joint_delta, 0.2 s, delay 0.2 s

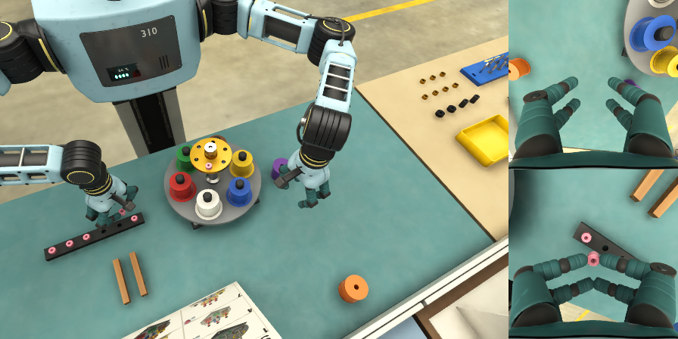R joints 88 59 -105 134 -103 78 -47, 333 -175 56, 0 0 -100, 56 -83 0, 12, tips 19 -14 109, 19 15 109, -19 7 108, -19 -7 108. L joints 89 46 -81 89 -91 98 -127, 521 227 179, 0 0 -100, -98 -18 0, 40, tips 19 28 131, 19 -29 131, -19 -28 131, -19 28 131. Torso joints 729. Base. Camera 751 -51 783, -45 29 -84, 44 89 7

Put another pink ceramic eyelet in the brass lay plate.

R572338598479642576510496t500502499i500498499m500499499r500501499 L500500500500500500500499i500500500m500499500r500500500 B500500500
